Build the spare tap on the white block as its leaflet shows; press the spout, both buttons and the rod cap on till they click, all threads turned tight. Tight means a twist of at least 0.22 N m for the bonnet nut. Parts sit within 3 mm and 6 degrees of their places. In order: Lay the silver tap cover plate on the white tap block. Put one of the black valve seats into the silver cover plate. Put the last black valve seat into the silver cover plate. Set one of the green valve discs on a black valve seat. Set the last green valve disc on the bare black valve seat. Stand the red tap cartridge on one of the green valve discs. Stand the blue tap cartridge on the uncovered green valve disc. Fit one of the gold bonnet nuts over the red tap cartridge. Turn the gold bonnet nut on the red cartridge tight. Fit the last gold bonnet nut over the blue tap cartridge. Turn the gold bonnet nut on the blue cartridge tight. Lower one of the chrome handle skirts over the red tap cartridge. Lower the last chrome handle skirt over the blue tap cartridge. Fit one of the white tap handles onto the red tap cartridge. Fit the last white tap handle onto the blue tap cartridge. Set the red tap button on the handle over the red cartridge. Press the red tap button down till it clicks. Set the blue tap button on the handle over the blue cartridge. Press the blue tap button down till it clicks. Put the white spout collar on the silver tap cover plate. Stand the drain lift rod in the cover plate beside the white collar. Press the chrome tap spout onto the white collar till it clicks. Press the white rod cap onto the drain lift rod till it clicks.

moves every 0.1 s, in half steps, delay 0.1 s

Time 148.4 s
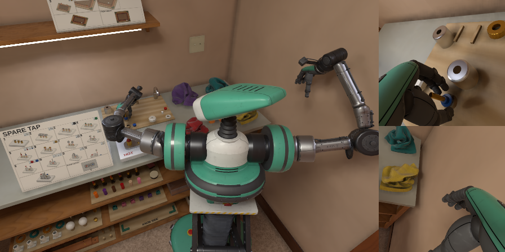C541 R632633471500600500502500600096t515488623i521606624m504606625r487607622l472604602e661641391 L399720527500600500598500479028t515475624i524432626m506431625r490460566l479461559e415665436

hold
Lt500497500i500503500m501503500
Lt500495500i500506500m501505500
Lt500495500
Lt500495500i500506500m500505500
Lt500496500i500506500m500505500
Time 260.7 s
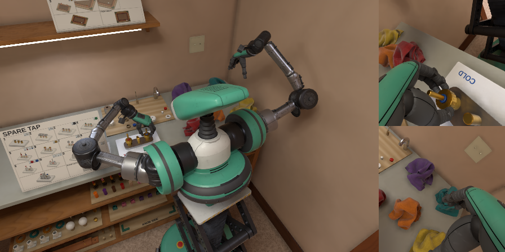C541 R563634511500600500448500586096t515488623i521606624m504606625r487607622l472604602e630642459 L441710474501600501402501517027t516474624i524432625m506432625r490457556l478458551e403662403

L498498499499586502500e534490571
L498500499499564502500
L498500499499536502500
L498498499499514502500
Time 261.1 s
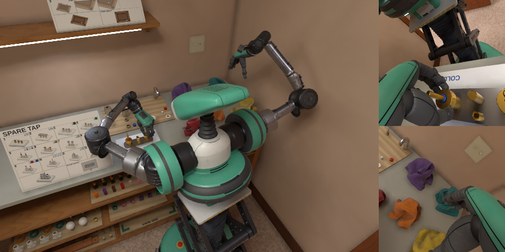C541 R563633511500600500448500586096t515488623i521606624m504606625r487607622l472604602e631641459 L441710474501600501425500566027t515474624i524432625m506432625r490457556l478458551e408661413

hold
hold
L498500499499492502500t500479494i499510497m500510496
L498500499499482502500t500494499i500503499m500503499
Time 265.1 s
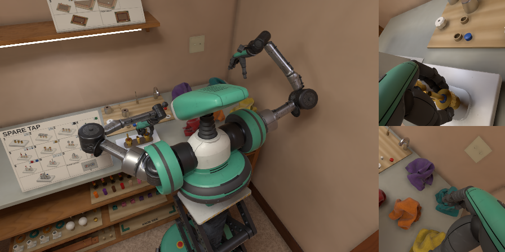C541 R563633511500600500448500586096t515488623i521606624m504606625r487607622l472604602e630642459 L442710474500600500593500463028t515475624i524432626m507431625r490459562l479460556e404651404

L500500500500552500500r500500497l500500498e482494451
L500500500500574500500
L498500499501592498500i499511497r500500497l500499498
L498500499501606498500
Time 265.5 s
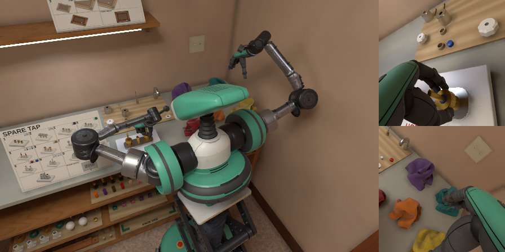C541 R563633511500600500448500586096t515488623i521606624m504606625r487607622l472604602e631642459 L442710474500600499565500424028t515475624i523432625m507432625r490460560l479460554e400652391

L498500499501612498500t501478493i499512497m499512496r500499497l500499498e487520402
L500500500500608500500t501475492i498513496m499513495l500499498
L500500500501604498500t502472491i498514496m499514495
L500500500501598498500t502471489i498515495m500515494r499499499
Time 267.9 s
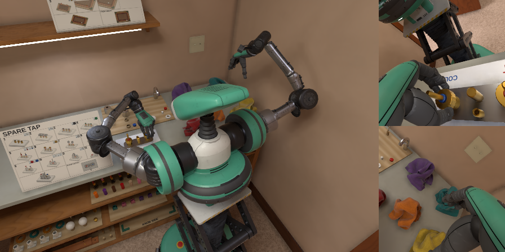C541 R563633511500600500448500586096t515488623i521606624m504606625r487607622l472604602e631642459 L441710474500600501422500562030t515476624i525431626m506430626r490458556l478458551e407661412

L498500499499430502500t501502500i499498500m500499500e474500449
L498500499500404500500t501503500i499498499m500498499
L500498500500386500500t500507500i500494499m500494499r500501502l500501502e464496402
L501498498500376500500t500506500i500493499m500493499r500501504l501502503
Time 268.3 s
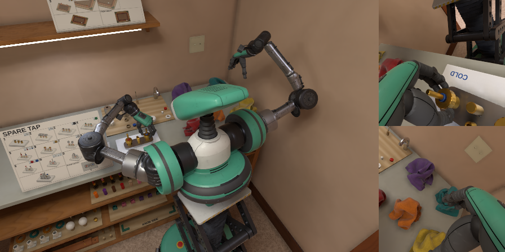C541 R563633511500600500448500586096t515488623i521606624m504606625r487607622l472604602e630642459 L441710474499600500400499506037t516479624i524427625m507427625r490459557l478458551e401662398

L501498498500376500500t500504500m500496500l501502506
L502500496503380499500t500501500i499499500m499500500r500501506l500501504e487486402
L503500499503386499500m500502500
L503498499503394499500i500502500r500500504l500500502
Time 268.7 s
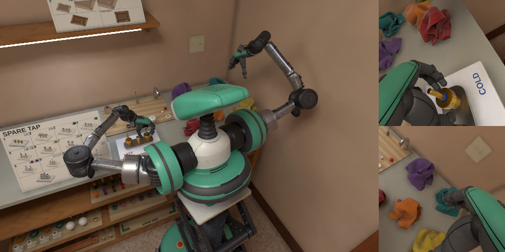C541 R563633511500600500448500586096t515488623i521606624m504606625r487607622l472604602e631642459 L441710474499600499429499430045t515483624i524423625m506424625r490460563l478460557e398659379

L503498499502400501500r500500502
L503500499500404500500i500501500r500500502l501500502
L503500499500404500500
L500500500502404501500
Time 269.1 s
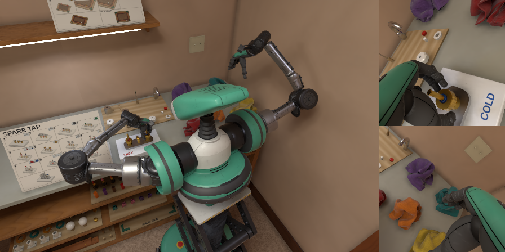C541 R563633511500600500448500586096t515488623i521606624m504606625r487607622l472604602e631642459 L441710474500600499481499402044t515483624i524424625m507424625r490460565l478460558e398657374

L500498500502396501500l500501501
L502498501500388500500e508478582
L502498501499384502500
L502498501498388504500
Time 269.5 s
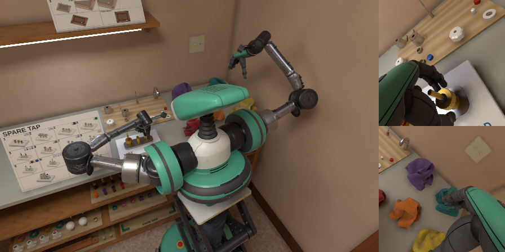C541 R563633511500600500448500586096t515488623i521606624m504606625r487607622l472604602e631642459 L441710474501600500560500420044t515483624i523424625m507424625r490460566l478461560e399654388

L502498501498404504500e529484602
L501500498499422502500
L499500497499452502500
L501500498
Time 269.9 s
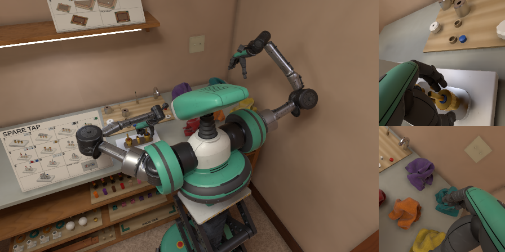C541 R563634512500600500448500586096t515488623i521606624m504606625r487607622l472604602e631642459 L442710474500600501593500463044t515483624i523424625m507424625r490460566l478461560e404652404

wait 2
Lt500499500m500501500
Lt500495500i500504500m500504500
hold
L500500500500498500500m500504500
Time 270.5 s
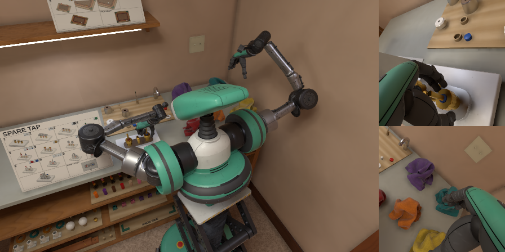C541 R563633511500600500448500586096t515488623i521606624m504606625r487607622l472604602e631642459 L442710474500600500593500464039t515480624i523426625m507426625r490460566l478461560e405652405

Lt500496500i500503500m500504500
Li500503500m500504500
Lt500497500m500504500
Lt500501500i500503500m500499500
Lt500492499m500504499l501500499
Lt501481495i499507499m499509497r500500497l501499498
L501500498500502500500t503470490i498512497m499514495l501500497
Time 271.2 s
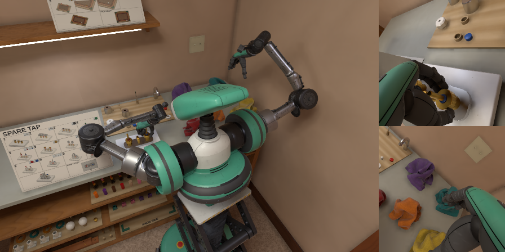C541 R563633511500600500448500586096t515488623i521606624m504606625r487607622l472604602e631642459 L442710474500600500594500465031t515476624i524430625m507430625r490460566l479461559e405652405

L500500500500516500500i498513496r500500497l501500497
L498498499500536500500t503472490i499515496m500515494r500500497l501500497
L497498501500562500500i499515496r500500497
L497500501500582500500r500500497l500500498e474506418
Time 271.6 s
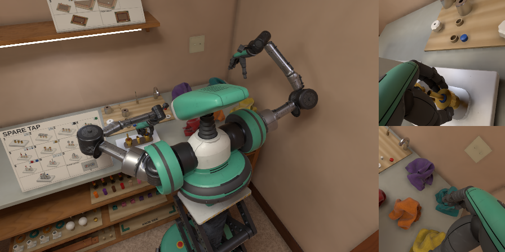C541 R563633511500600500448500586096t515488623i521606624m504606625r487607622l472604602e631642459 L442710474500600500589500454028t516474624i523431625m506432625r490460562l479461556e403652402

L499500502499600497500m499514495r500500497l500500498
L499500502499610497500
L499500502501610498500t502471490r500499498l500499498e488516407
L500500500501606498500
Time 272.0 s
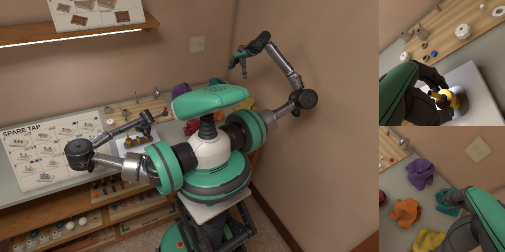C541 R563633511500600500448500586096t515488623i521606624m504606625r487607622l472604602e631642459 L441710474500600499533499406028t516475624i524431625m505433625r490461559l479461553e398656380

L500500500501602498500
L499500502501598498500r500499499l500499499
L499500502501596498500
L499500502500598500500
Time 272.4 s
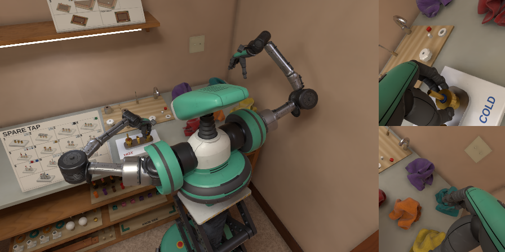C541 R563633511500600500448500586096t515488623i521606624m504606625r487607622l472604602e631642459 L441710474500600499465499406028t516475624i524431625m505433625r490459557l478459552e398658375

L500500500500600500500t501471490r499499499l500499499
L500500500500606500500
L500500500501612498500
L500500500499618497500r500498499
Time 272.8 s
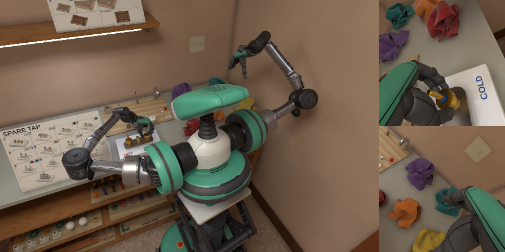C541 R563633511500600500448500586096t515488623i521606624m504606625r487607622l472604602e631642459 L441710474500600500413500451028t516474624i524431625m505433625r490458556l478458551e398662386

L500500500498618499500
L500500500499614502500e531500603
L500500500499608502500e536488594
L498498499499594502500
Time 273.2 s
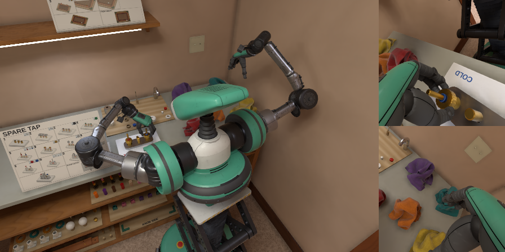C541 R563633511500600500448500586096t515488623i521606624m504606625r487607622l472604602e630642459 L441710474501600500404500528028t516474624i524431625m505432625r490457556l478458551e404663405

L498498499497576501500t500472490
L498498499497548501500
L498498499499522502500
hold
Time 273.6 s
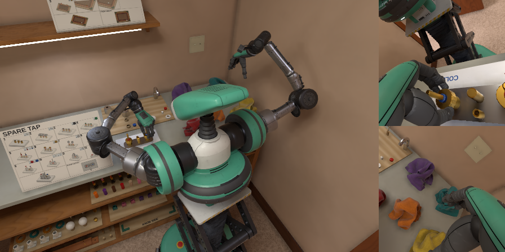C541 R563633512500600500448500586096t515488623i521606624m504606625r487607622l472604602e630642459 L441710474501600500425501566028t516474624i524431625m505432625r490457556l478458551e408663413

hold
L498498499499492502500t500481495i499510498m501509497
L498498499499482502500t500496499i500502499m500502499
L498500499500460500500t500501500i500499500m500499500e485496472
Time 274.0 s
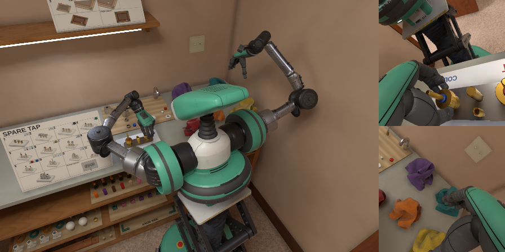C541 R563633511500600500448500586096t515488623i521606624m504606625r487607622l472604602e630642459 L441710474500600500425500566028t515474624i524431625m506431625r490457556l478458551e407663413

L498500499500438500500t501501500i500499500
L500500500502410501500t501502500i500498500m500499500
L500502500502390501500t501502500i500498500m500499500e463500408
L499500497500378500500t500507500i500493500m500495500r500501502l500501501
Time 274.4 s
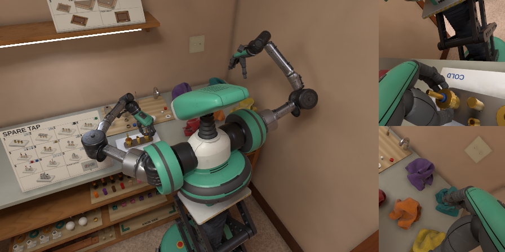C541 R563633511500600500448500586096t515488623i521606624m504606625r487607622l472604602e631642459 L441710474499600500403499523033t515477624i524428625m506429626r490457556l478458551e402663400

L499500497500376500500t500506500r500504504l501503503
L501500498502378501500t500504500i500496500r500501505l500501504e483486395
L503498499502384501500i500501500m501499500r500501503l500501503
L503498499503390499500r500499505l501500506
